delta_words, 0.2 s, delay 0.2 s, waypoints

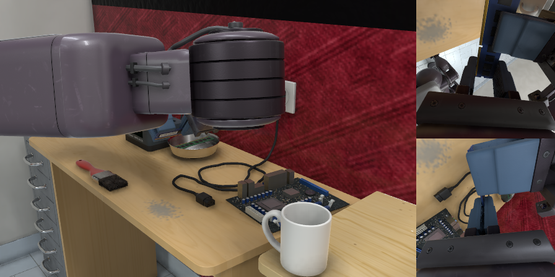R -44 302 916, -35 71 61, -36 -70 62, 3. L -100 304 902, 35 71 -61, 36 -70 -61, 29. Camera 488, -1 34 94, 100 2 0

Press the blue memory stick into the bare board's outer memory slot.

R near 1 close 3 L right 0 tipaway 0 open 17
